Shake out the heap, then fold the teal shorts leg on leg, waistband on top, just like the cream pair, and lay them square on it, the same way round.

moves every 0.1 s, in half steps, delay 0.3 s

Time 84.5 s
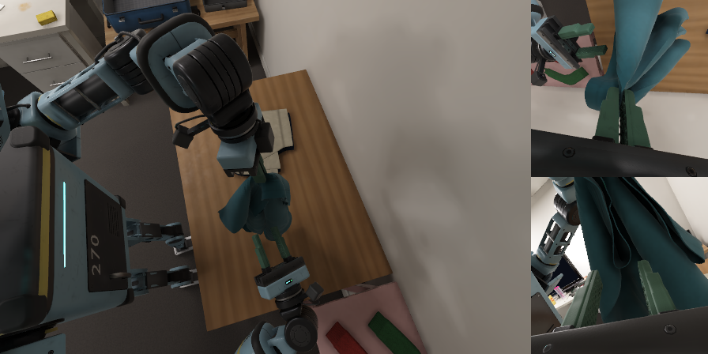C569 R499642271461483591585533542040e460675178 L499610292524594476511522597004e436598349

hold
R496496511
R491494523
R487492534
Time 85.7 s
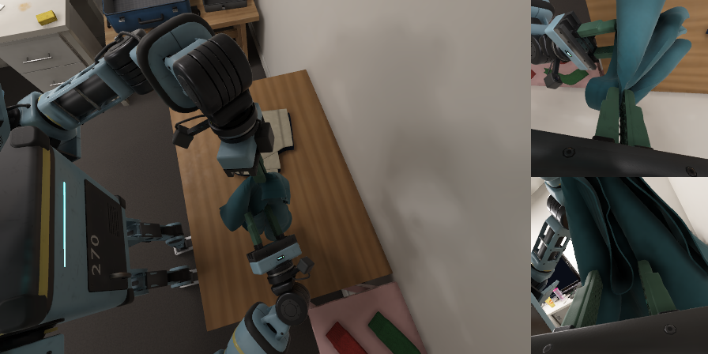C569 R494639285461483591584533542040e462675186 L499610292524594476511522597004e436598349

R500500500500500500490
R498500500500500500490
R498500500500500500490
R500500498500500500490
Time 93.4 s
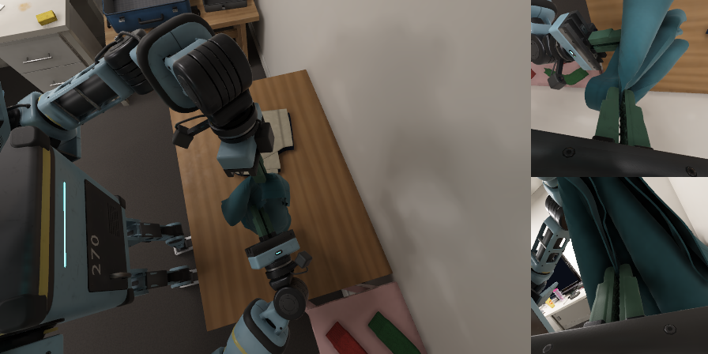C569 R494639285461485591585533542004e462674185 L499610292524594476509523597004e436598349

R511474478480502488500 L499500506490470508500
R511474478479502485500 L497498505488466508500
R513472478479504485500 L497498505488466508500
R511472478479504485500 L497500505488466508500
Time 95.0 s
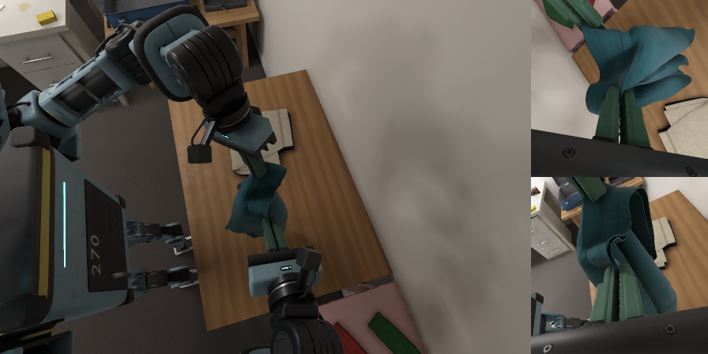C569 R501616272482556581598508516004e475633177 L498611294529590468420541544004e434599357

R502472498479502481500 L498508498483468511500
R502472498479504481500 L500508500485468511500e495504513
R504470499479504481500 L500508500483466511500e495502513
R504470501477502481500 L498508498484466509500
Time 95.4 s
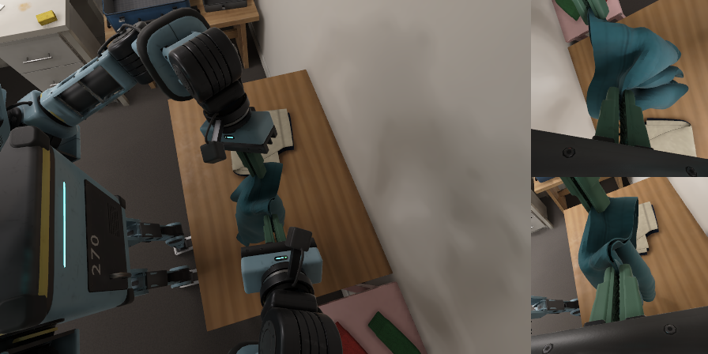C569 R502610272492570571599497514004e476622181 L498613294530589465409538518004e434602359

R504470501477502481500 L498508498484468509500
R504472501479502481500 L500512500483468511500
R504472501481502482500 L502512500485470511500
R502474502483502484500 L500508500486472509500
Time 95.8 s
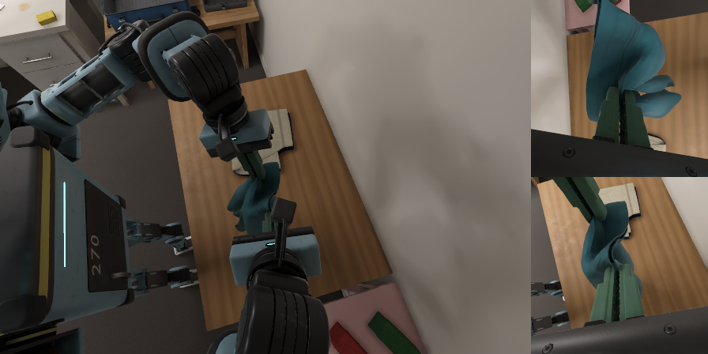C569 R503604272503580560598486513004e477611186 L498614293532587463406532493004e433603362

R502478502484502487500 L498508500489476506500
R502482502488502489500 L498506500491482504500
R500488502 L500504500495490505500
R500496500498500498500
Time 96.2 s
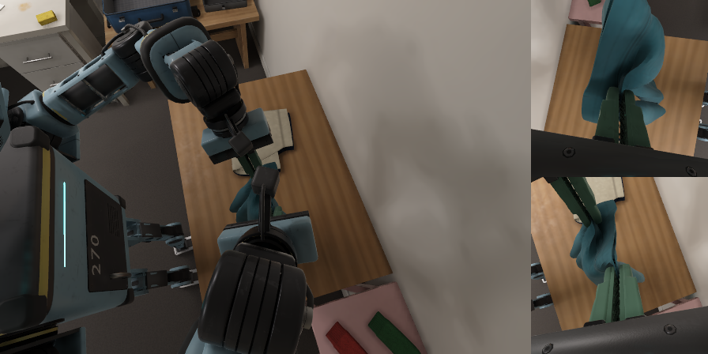C569 R504599272514586549596476514004e476603191 L498617293535585461408524470004e432606364

hold
R500498498
hold
hold
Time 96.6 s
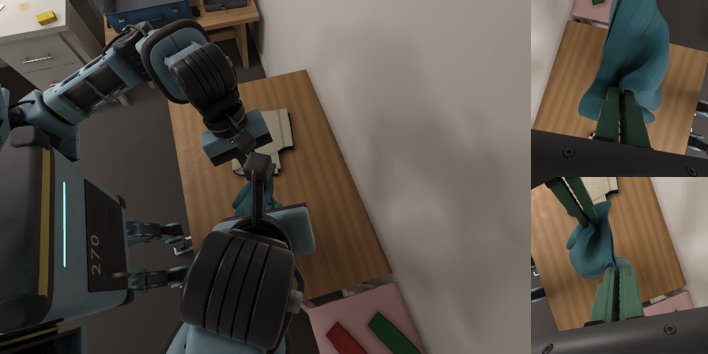C569 R504598273517587546595474515004e475601192 L498617293535585460408521466004e432606365

hold
hold
hold
hold
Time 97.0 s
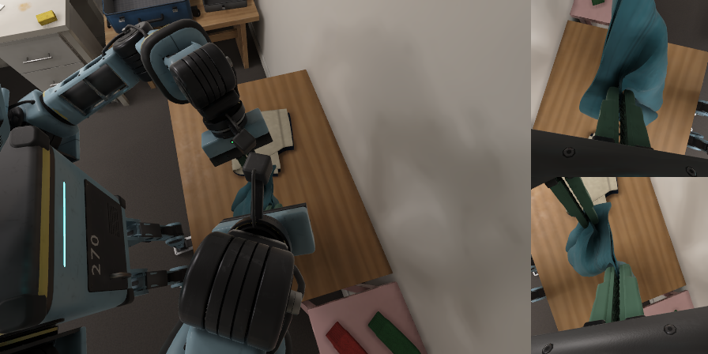C569 R504597273517587546595474515004e475601192 L498617293535585460408521466004e432606365

hold
hold
hold
hold
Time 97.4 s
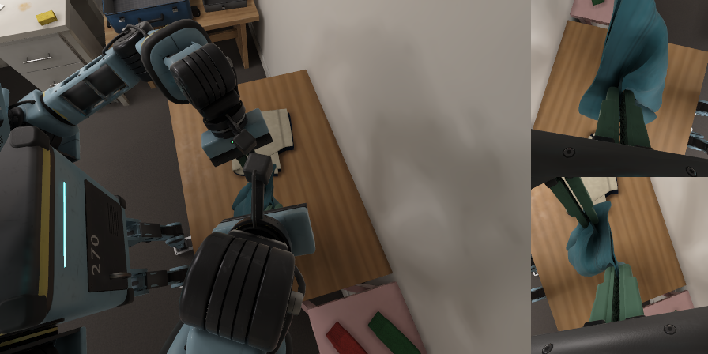C569 R504597273517587546595474515004e475601192 L498617293535585460408521466004e432606365

hold
hold
hold
hold
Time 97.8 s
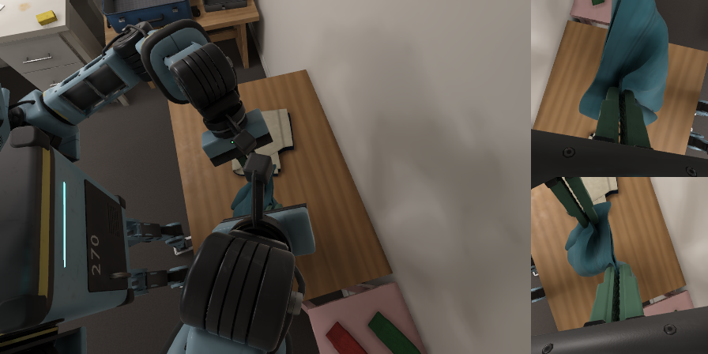C569 R504598273517587546595474515004e475601192 L498617293535585460408521466004e432606365

hold
hold
hold
hold
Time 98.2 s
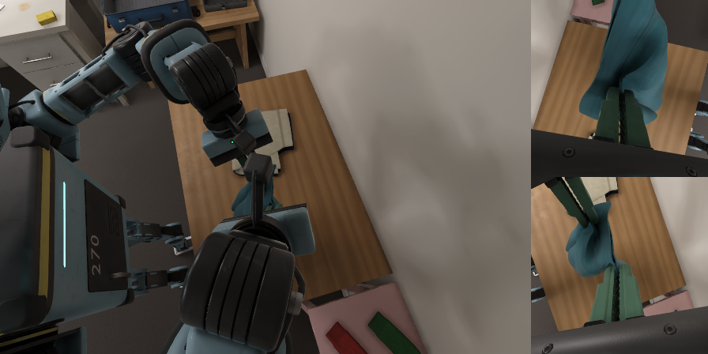C569 R504598273517587546595474515004e475601192 L498617293535585460408521466004e432606365

hold
hold
hold
hold
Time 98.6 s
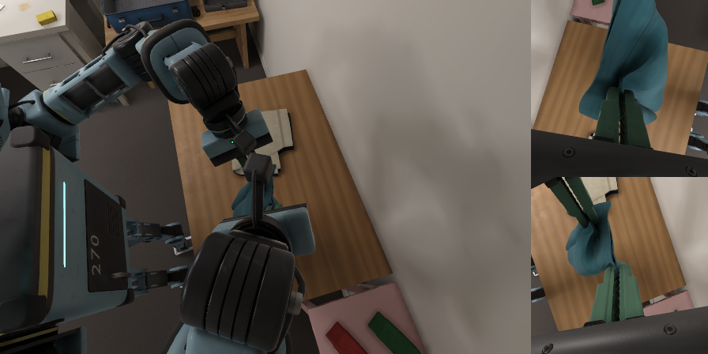C569 R504598273517587546595474515004e475601192 L498617293535585460408521466004e432606365

hold
hold
hold
hold
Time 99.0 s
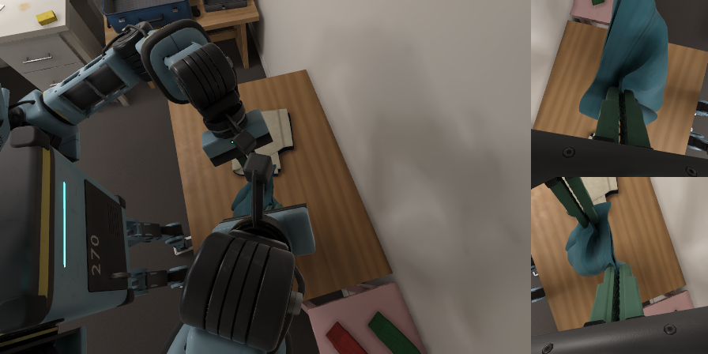C569 R504598273517587546595474515004e475601192 L498617293535585460408521466004e432606365

hold
hold
hold
hold
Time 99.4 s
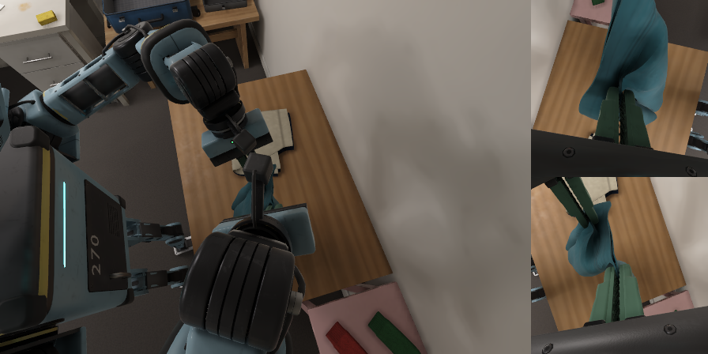C569 R504598273517587546595474515004e475601192 L498617293535585460408521466004e432606365

hold
hold
hold
hold
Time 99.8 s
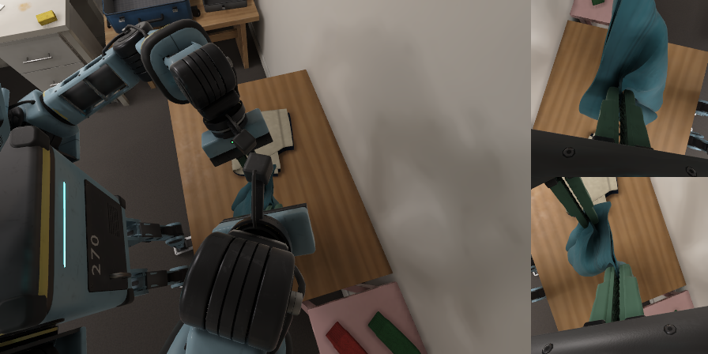C569 R504598273517587546595474515004e475601192 L498617293535585460408521466004e432606365

hold
hold
hold
L500502500500500500540
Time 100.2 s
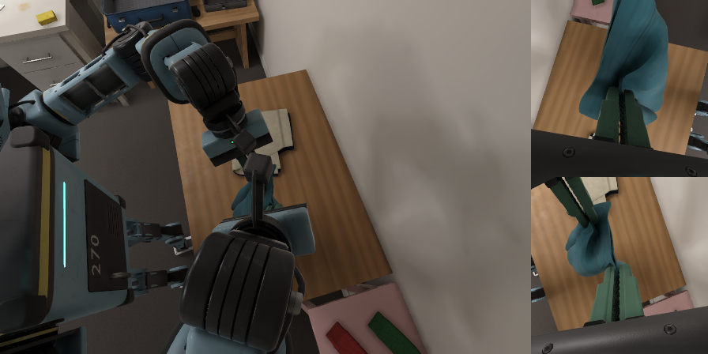C569 R504598273517587546595474515004e475601192 L498617293535585460408521466004e432606365

L500502500500500500540
L500500500500500500540
L500498500500500500528
hold
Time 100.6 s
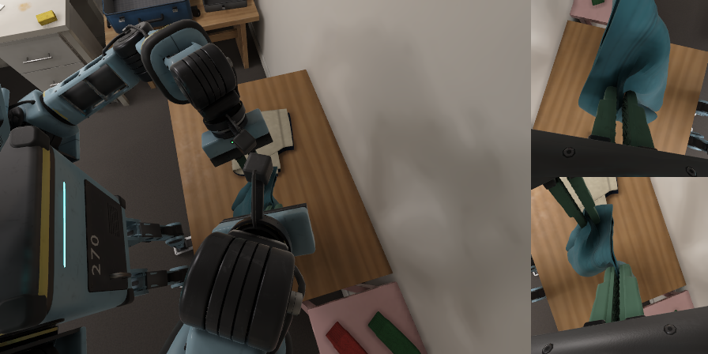C569 R504597273517587546595474515004e475601192 L498618293535585460408521466023e432606365

hold
L498500502500500500504
L490496520
L478494545500500500505e476498538
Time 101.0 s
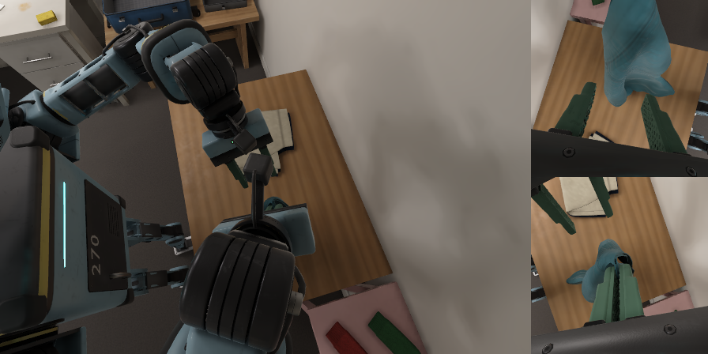C569 R504598273517587546595474515004e475601192 L498617293535585460408521466051e432606365

L472494557498500500500
L471496561492500498500
L474510556482500500500
L478524548471500500500
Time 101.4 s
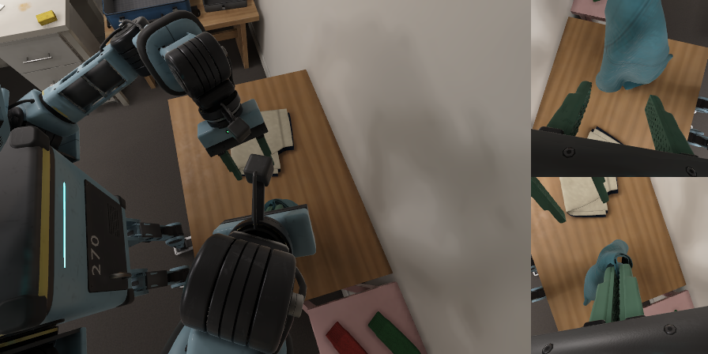C569 R503597273517587547595474515004e475601192 L493616303535584459409521466060e428606372

L481540543465502499500
L482550539464502499500
L483562533463502500500
L486570528465502501500e444578542
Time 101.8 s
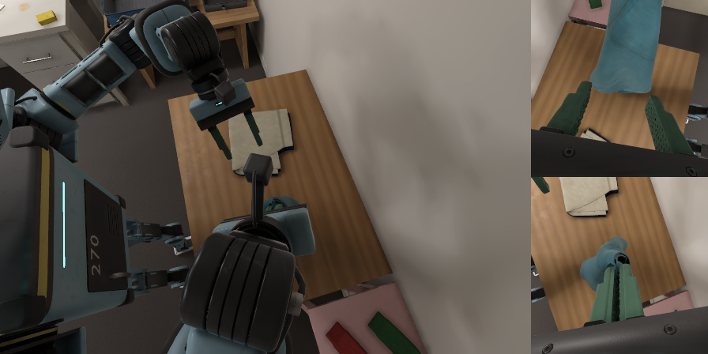C569 R504598273517587547595474515004e475601192 L488623313535573441409514462060e418619385

L492574519465502499500e446576532
L497574514464502499500e451578520
L501574506466502495500
L502576500469500492500
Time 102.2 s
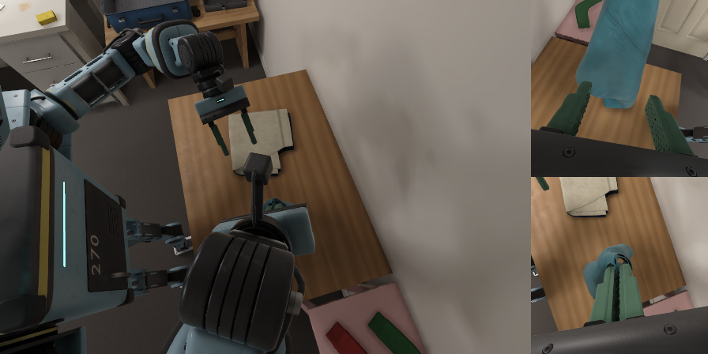C569 R504598273517587546595474515004e475601192 L486638318535554424408504461060e406636395

L503580495469500490500
L505584495469500490500
L507586495470500488500
L508584493474500488500
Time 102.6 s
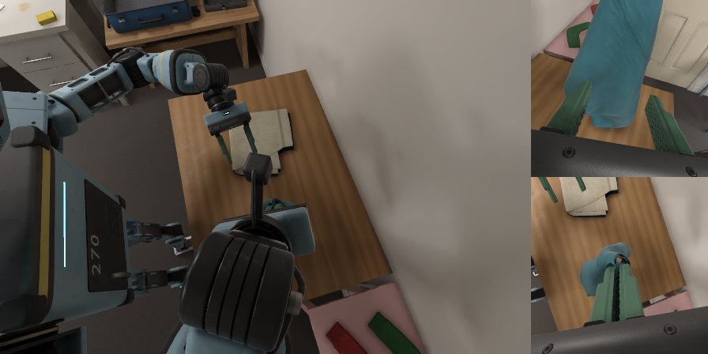C569 R504597273517587546595474515004e475601192 L486653318537535414408501460060e398654395

L508576491477500491500e485568464
L506562491481500492500
L503536495
L500512498
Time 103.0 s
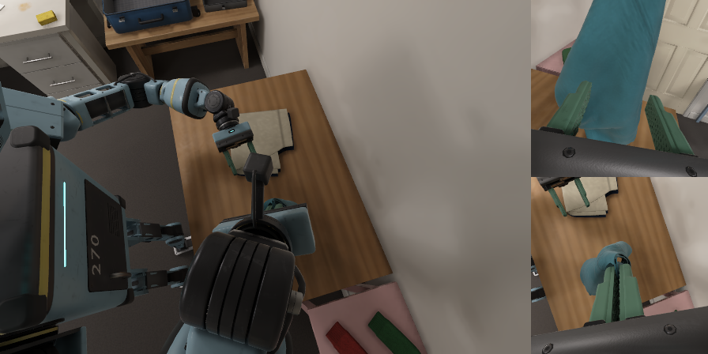C569 R504598273517587546595474515004e475601192 L488672317539512409408500460060e393672388

L500500500500500500500
hold
hold
hold
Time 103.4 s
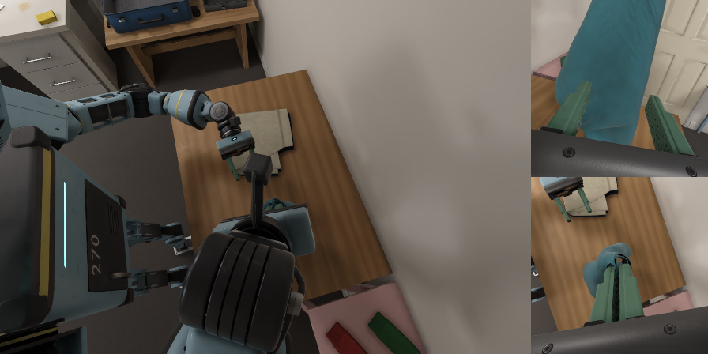C569 R503597273517587546595474515004e475601192 L488675316540509409408500460060e392676385

hold
hold
hold
hold
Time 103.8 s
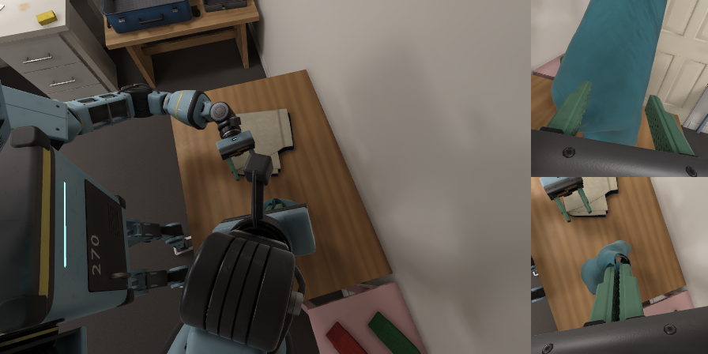C569 R504598273517587546595474515004e475601192 L488675316540509409408500460060e392676385

hold
hold
hold
hold
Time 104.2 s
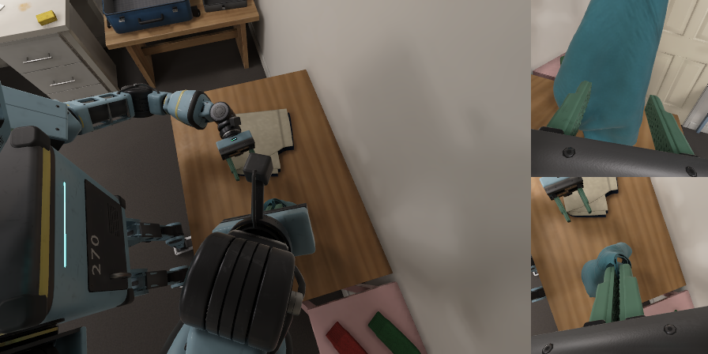C569 R504598273517587546595474515004e475601192 L488675316539509409408500460060e392676385

hold
hold
hold
hold
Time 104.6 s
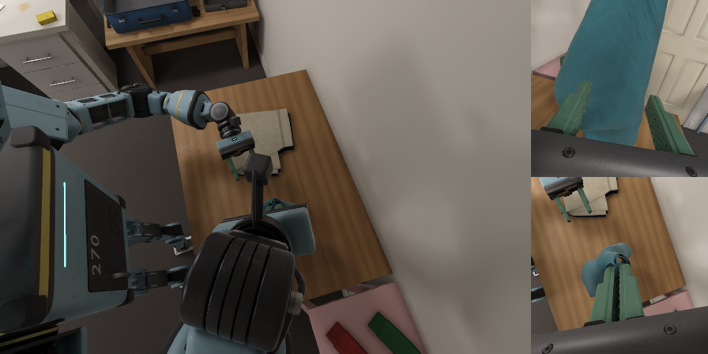C569 R504598273517587546595474515004e475601192 L488675316539509409408500460060e392676385

hold
hold
hold
hold
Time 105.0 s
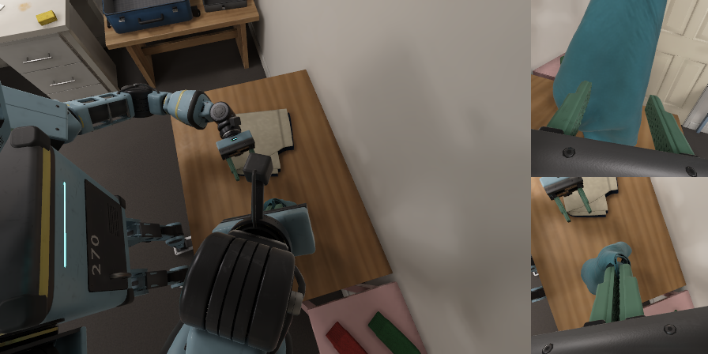C569 R504598273517587546595474515004e475601192 L488675316540509409408500460060e392676385

hold
hold
hold
hold
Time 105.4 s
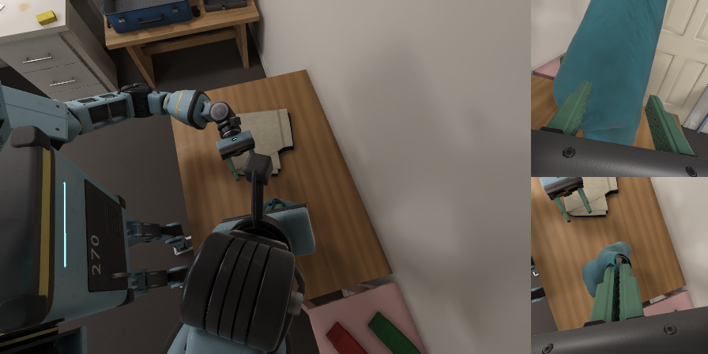C569 R504598273517587546595474515004e475601192 L488675316539509409408500460060e392676385

hold
hold
hold
hold
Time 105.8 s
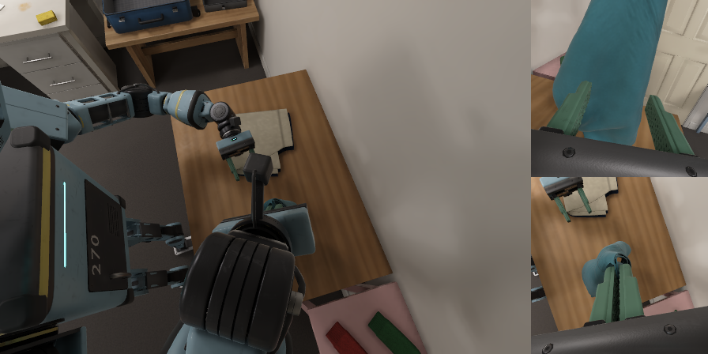C569 R504598273517587546595474515004e475601192 L488675316539509409408500460060e392676385

hold
hold
hold
hold
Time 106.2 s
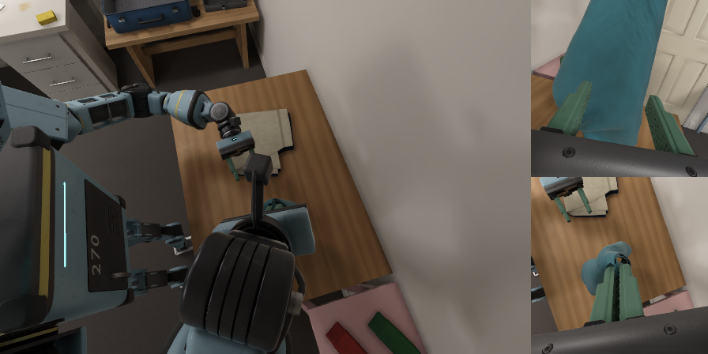C569 R504598273517587546595474515004e475601192 L488675316539509409408500460060e392676385

hold
hold
hold
hold
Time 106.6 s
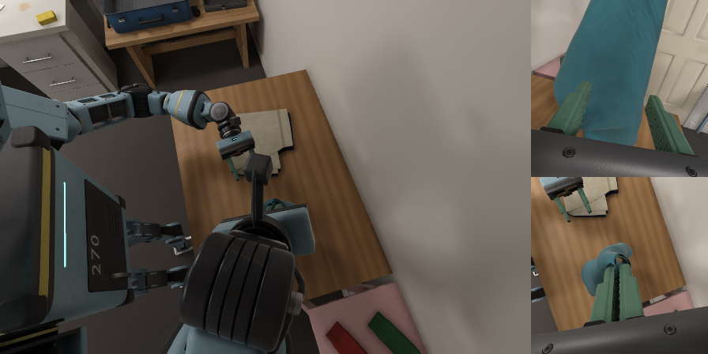C569 R504598273517587546595474515004e475601192 L488675316539509409408500460060e392676385

hold
hold
hold
hold
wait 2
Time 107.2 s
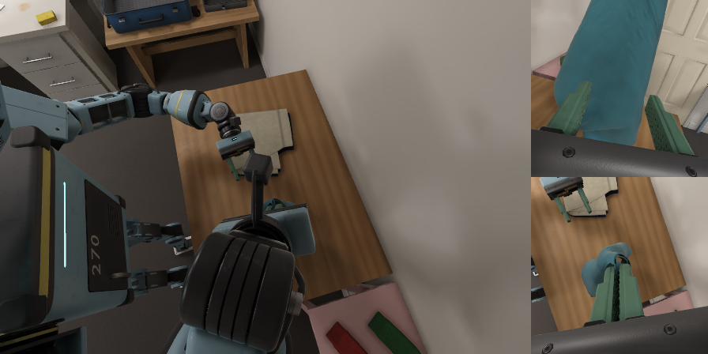C569 R504598273517587546595474515004e475601192 L488675316539509409408500460060e392676385

hold
hold
hold
R500492500497494493500 L500496500
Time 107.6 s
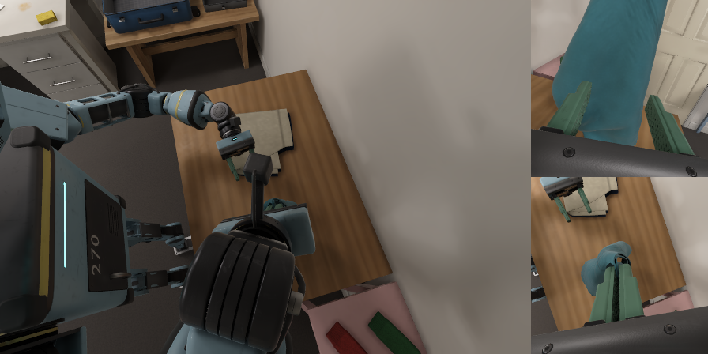C569 R504598273517587546595474515004e475601192 L488675316539509409408500460060e392676385

R502482500497488487500 L500494502
R502474500495484483500 L497492504
R502472500492482478500 L495490503
R500468500491478474500 L498488502
R500468500493476474500 L498488502
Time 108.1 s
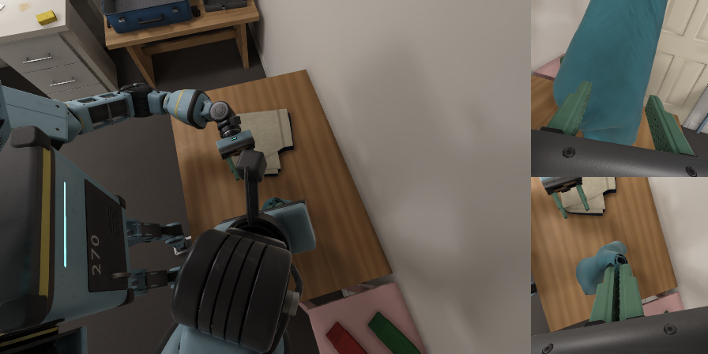C569 R504594273521587545590465525004e475599193 L488674317539509409408500460060e392675386

R502468498493476474500 L497490504
R504468501491476474500 L497490504
R504468501492476472500 L497488504
R502470502492476472500 L497488504
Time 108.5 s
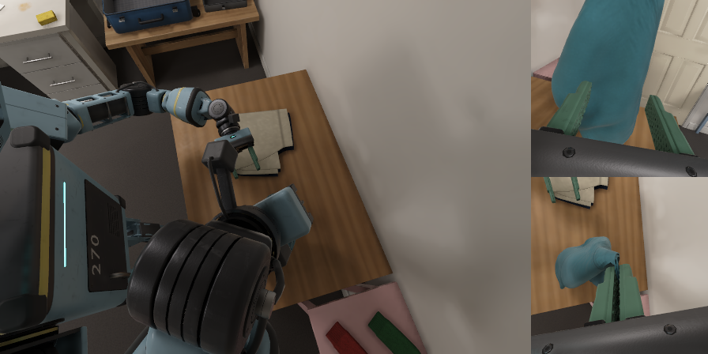C569 R504587273530584544576450542004e473595194 L487672317540509409408500460060e391674387

R502472500492476472500 L498490502
R502472502491476474500 L498490500
R502474502491476474500e493488494 L498490502
R502476502492476472500e494490491 L498490502
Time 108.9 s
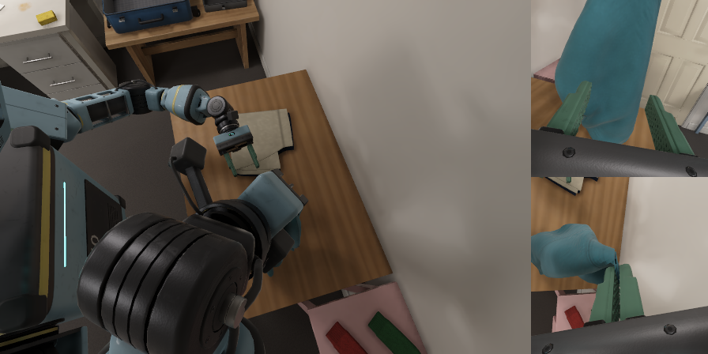C569 R505582273538581545557441557004e472592195 L487670318540509409408500460060e391673387

R502478502494476472500e496494489 L498490502
R502482502493476474500 L498492500
R502484502491476474500 L500490500
R502484502492476472500 L500490502
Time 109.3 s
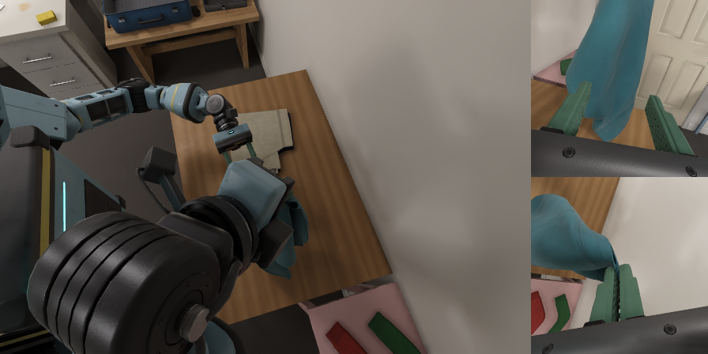C569 R505577274546575548533436569004e471590193 L486667318539509409408500460060e391673388

R502486502494478472500 L498490502
R501490504494478472500 L498490500
R501490504494478470500 L498490498
R501488504494480468500 L498492498
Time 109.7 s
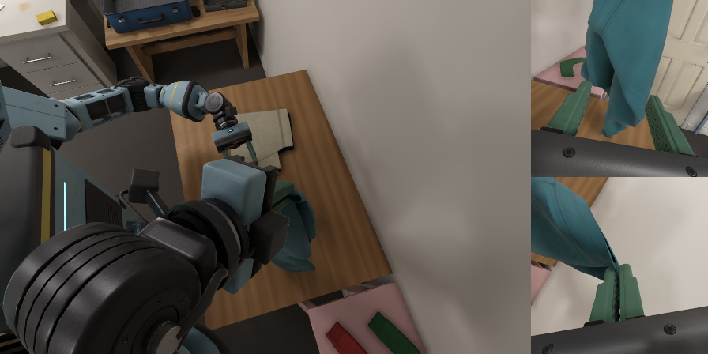C569 R506573274553567553503437577004e471591191 L486665318540509409408500460060e391672389

R499488504496480469500 L498492500
R499490504496478471500 L498492500
R501490504494478470500 L500492500
R501490506494480468500 L500492500
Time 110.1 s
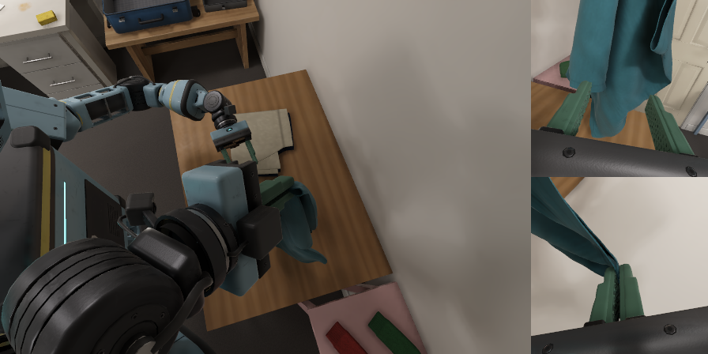C569 R506571275558558558480441578004e471593187 L486664318539509409408500460060e391671389

R501490506496480469500 L498492500
R498490508496478471500 L498492500e501492506
R499490506496478471500 L498492500e501492504
R499492506496480469500 L498492500e500494502
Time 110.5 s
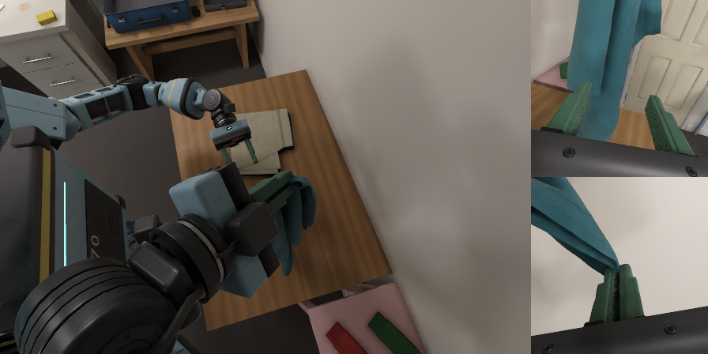C569 R506570277560547565455452576004e472597184 L486662318540509409408500460060e391670390

R498492508494480468500 L498492500e500496502
R498494508494480468500 L498494500e502498502
R498494508496478469500 L498494500e502498502
R499492506496478471500 L500492500e502496502
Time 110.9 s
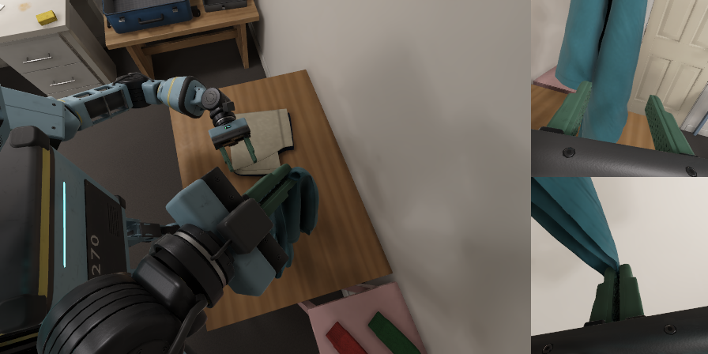C569 R506568278558534574432471567004e472601181 L485660318540509409408500460060e391669390

R499494506496480473500 L498494500e500496500
R497496505496482473500 L498496498e500498500
R497496505497486477500 L498496500e500498500
R499498506497488483500 L498498500e500500502
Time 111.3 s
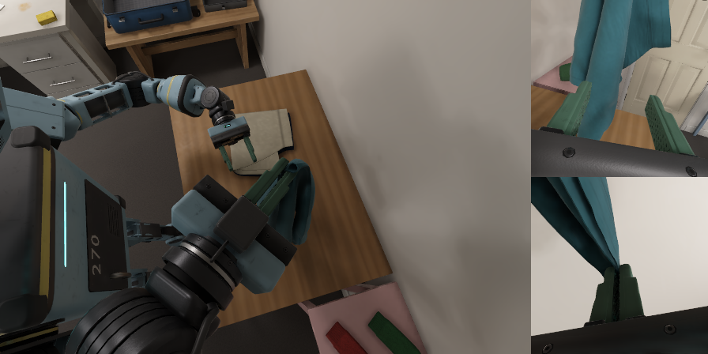C569 R505567280552525582418490556004e473605178 L485659318540509409408500460060e391668391

R497496504500492490500 Le500500502
hold
hold
hold
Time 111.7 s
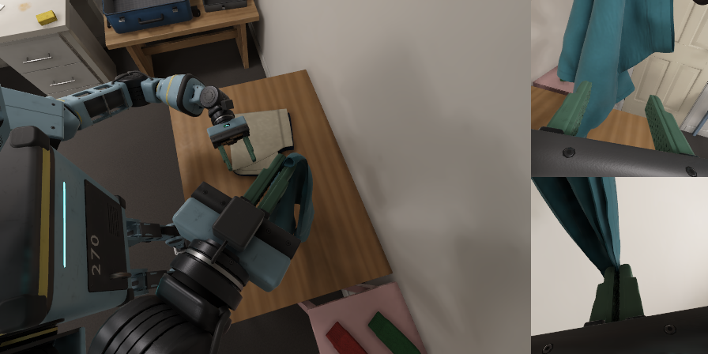C569 R505567281549521585413500550004e473608177 L485658318540509409408500460060e391668391

L500500500
hold
hold
hold
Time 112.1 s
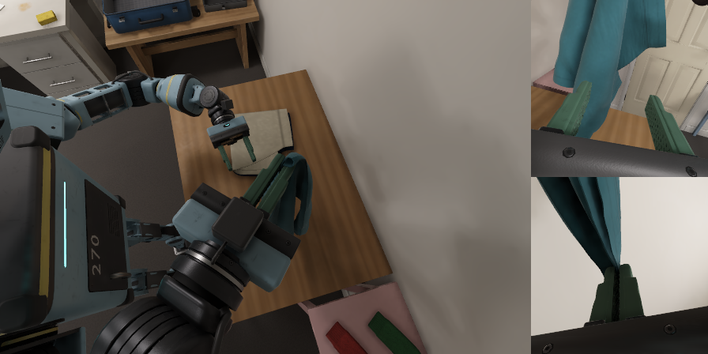C569 R505566281549521585413500550004e473608177 L485658318540509409408500460060e391668391

hold
hold
hold
hold
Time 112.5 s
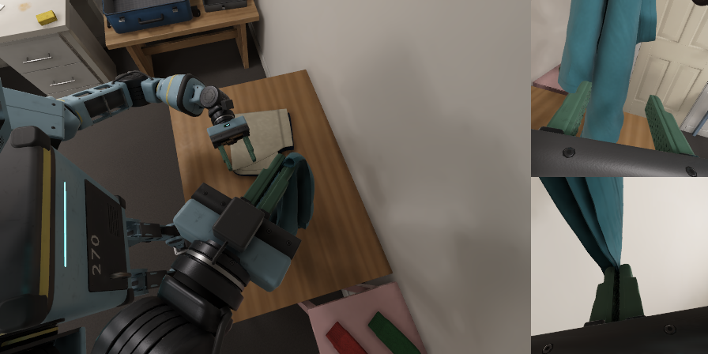C569 R505566281549521585413500550004e473608177 L485658318540509409408500460060e391668391

hold
hold
hold
hold
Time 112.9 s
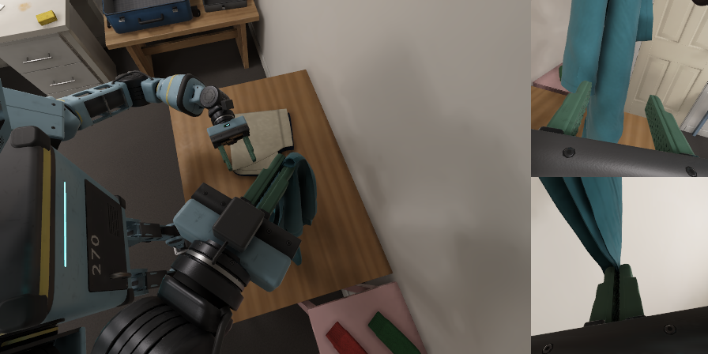C569 R505566281549521585413500550004e473608177 L485658318540509409408500460060e391668391

hold
hold
hold
hold
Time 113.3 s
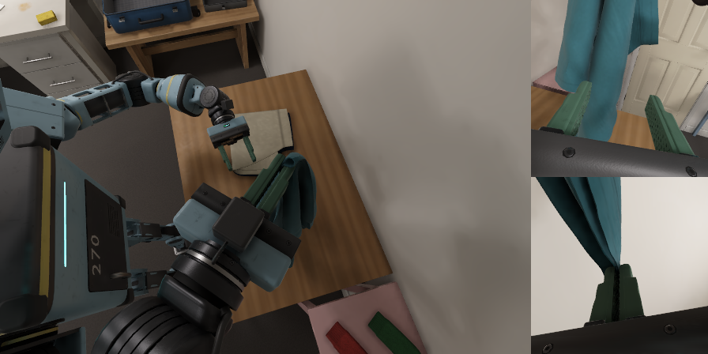C569 R505566281549521585413500550004e473608177 L485658318540509409408500460060e391668391

hold
hold
hold
hold
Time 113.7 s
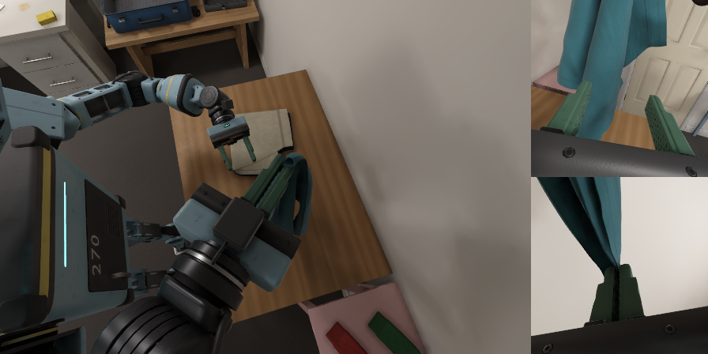C569 R505566281549521585413500550004e473608177 L485658318540509409408500460060e391668391

hold
hold
hold
hold
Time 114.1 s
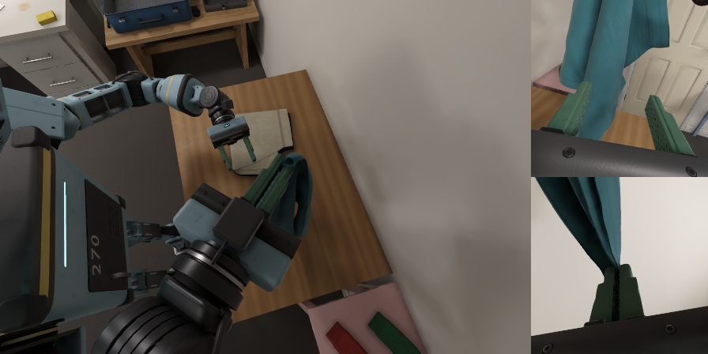C569 R505566281549521585413500550004e473608177 L485658318540509409408500460060e391668391

hold
hold
hold
hold
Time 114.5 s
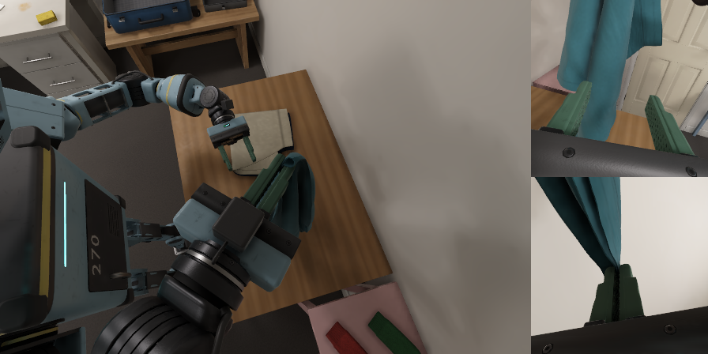C569 R505566281549521585413500550004e473608177 L485658318540509409408500460060e391668391

hold
hold
hold
hold
